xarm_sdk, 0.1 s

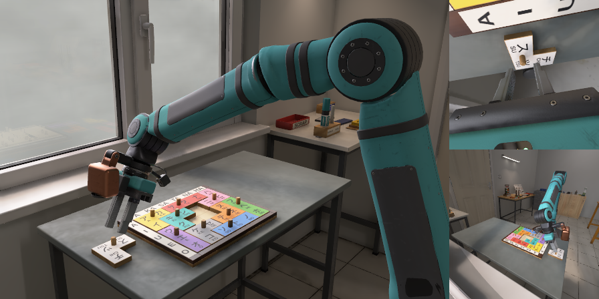R 734 215 57, -7 51 -86, -99 -14 0, 34. Camera -62 665 534, 67 -67 -31, -71 -71 1
arm.set_servo_cartesian([733.7, 215.4, 57.1, -179.9, 30.7, -81.8])
arm.set_gripper_position(265)

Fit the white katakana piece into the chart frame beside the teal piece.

arm.set_servo_cartesian([733.5, 215.7, 56.3, -180.0, 30.7, -81.3])
